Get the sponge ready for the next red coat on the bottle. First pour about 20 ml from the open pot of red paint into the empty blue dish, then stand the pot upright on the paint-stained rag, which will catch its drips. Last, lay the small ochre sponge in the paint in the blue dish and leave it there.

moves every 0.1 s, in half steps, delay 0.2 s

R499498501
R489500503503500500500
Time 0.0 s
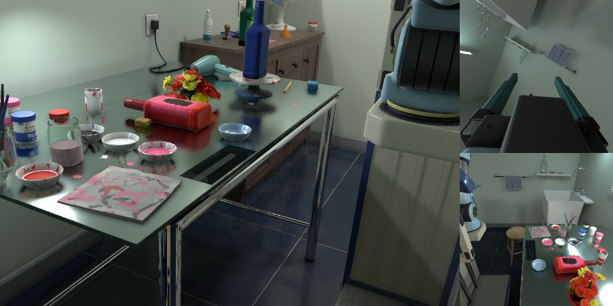C522 R548524305414508449549539422080e565448379

R473502508507502498500
R450506516515504495500
R426510525522504493500
R410514534527502492500
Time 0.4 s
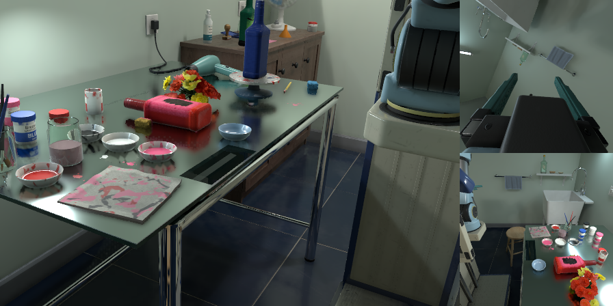C522 R545524306414510450549540423080e564447380

R403516544531502490500
R403516553531502490500
R406518558529502489500
R408518562529502489500
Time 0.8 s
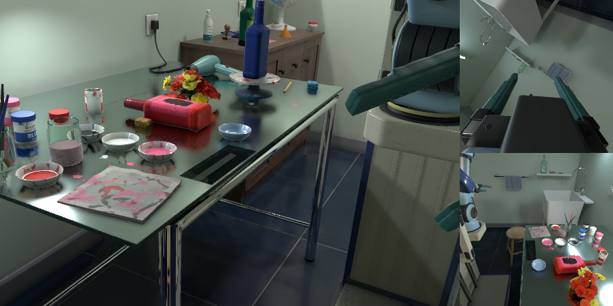C522 R524528313414526456550554432080e559441392

R412518566529500489500
R417518570526498489500
R419516575525498490500
R421516577525498490500
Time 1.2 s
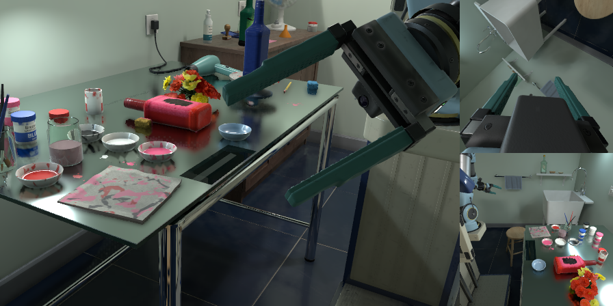C522 R506532325416539463554562444080e558436405

R424518580525496490500
R427518583524496489500
R429518587522496490500
R435516587522494493500
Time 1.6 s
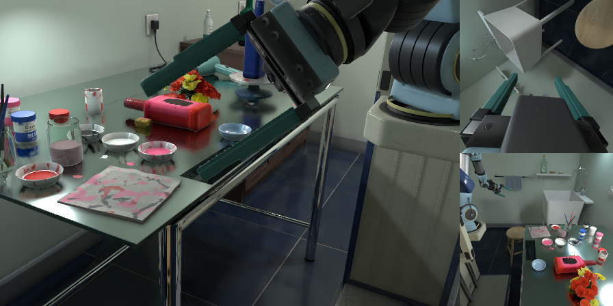C522 R486536344421553470561568459080e559433415

R438516589522494493500
R441516592521492492500
R443516595521492492500
R448516599521492492500
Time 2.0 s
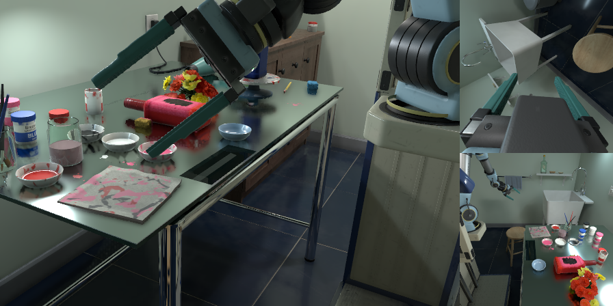C522 R472540362425562476566570474080e558432422

R451514599521492492500
R454514601520492493500
R457514601520492493500
R459514604520490493500
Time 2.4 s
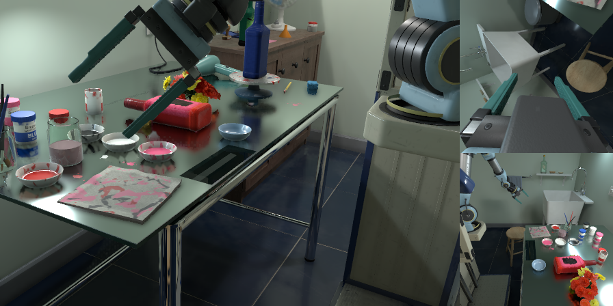C522 R460543384430569481572569489080e556432427

R462512604520490493500
R465510606520490493500
R467510605518490495500
R468510609518490495500
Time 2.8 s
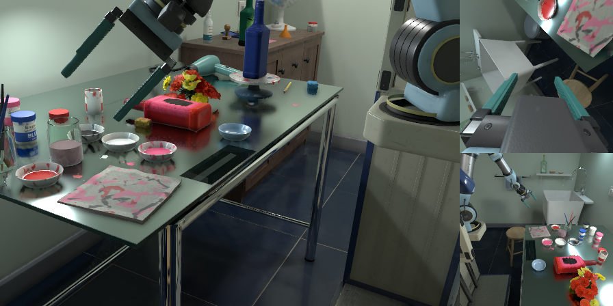C522 R451546406435575487575566505080e552433432

R471508606520490493500
R471508606520490493500
R472506607518490495500
R473506610517490494500
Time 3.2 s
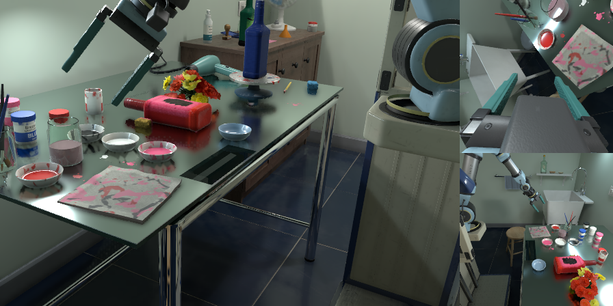C522 R443549429439579493577561521080e547435438

R472504607517488494500
R472504607520488493500
R471504609518490495500
R470506608518490495500
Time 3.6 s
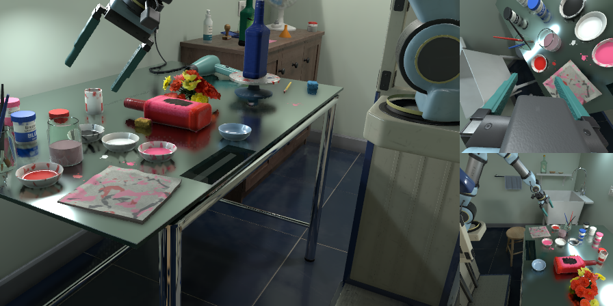C522 R437550453443582498577553535080e541438446

R471506609518488495500
R470506608518488495500
R470508608518490495500
R468510606520490496500
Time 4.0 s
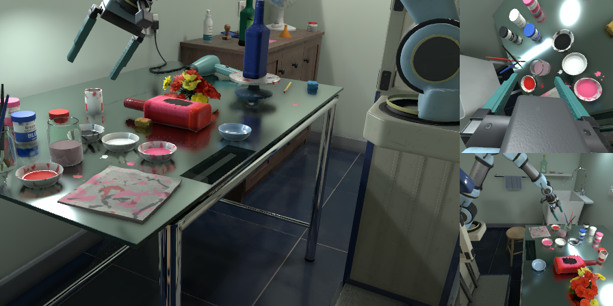C522 R430552477447585505575545548080e534443454

R468512606520488496500
R467514605518488495500
R467516605517490496500
R468520606518490498500
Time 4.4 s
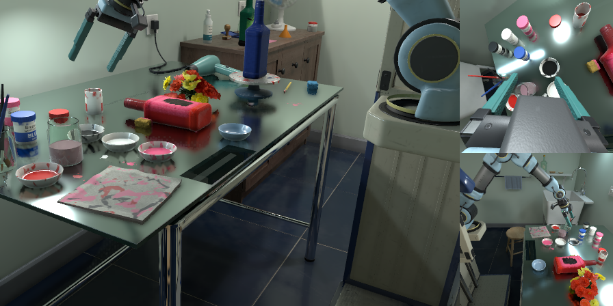C522 R422555500449585512572534561080e526451463

R469524605520488496500
R471528603520488496500
R472530602520488496500
R476534603521488495500
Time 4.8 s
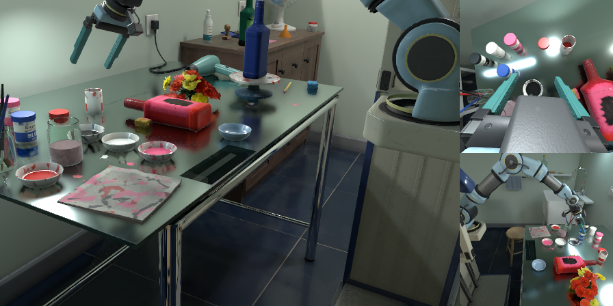C522 R415560523451585519567523571080e518462473

R479538600520490493500
R483538596518490495500
R490536585517490496500
R495528565514492497500
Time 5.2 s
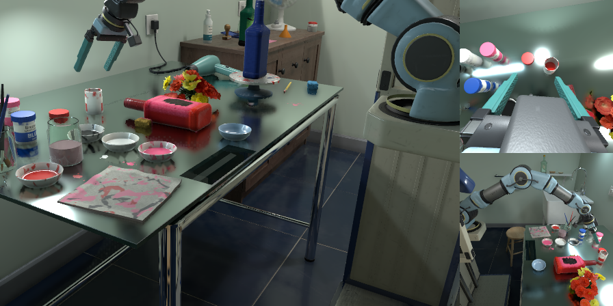C522 R409568545453584527561509579080e511478483

R498518541510496498500
R501508523506498500500
R502502510503500500500
hold
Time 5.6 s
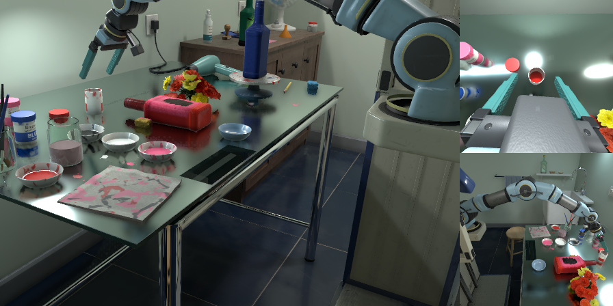C522 R407574558453582532557501582080e508490490

hold
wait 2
R501496499
R501494499
hold
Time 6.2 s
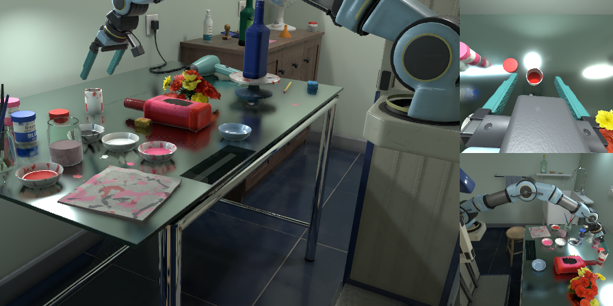C522 R408574559453582533557500582080e508491491

R501498499
hold
R501498499
R501500499
R499514499497500497500
R497532500495500493496
